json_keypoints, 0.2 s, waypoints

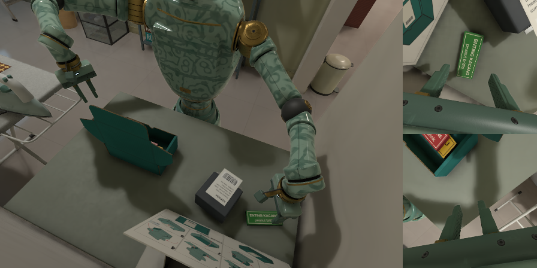R 475 -239 961, 1 18 -98, 87 -49 -8, 29. L 568 495 886, 0 -1 -100, -92 -39 0, 69. Base. Camera 879 341 1532, -58 -19 -79, -39 92 6
{"right": {"points": [474.3, -260.3, 1079.0, 453.8, -227.1, 963.0, 496.1, -250.9, 958.9]}, "left": {"points": [568.1, 495.4, 1006.2, 526.8, 477.5, 886.4, 608.7, 512.1, 886.0]}, "base": [0.0, 0.0, 0.000]}

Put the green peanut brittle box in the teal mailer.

{"right": {"points": [474.7, -259.1, 1079.0, 454.1, -225.9, 963.0, 496.5, -249.8, 958.9]}, "left": {"points": [570.5, 496.2, 956.5, 529.8, 478.6, 836.6, 610.8, 512.8, 836.4]}, "base": [0.1, 0.1, 0.000]}
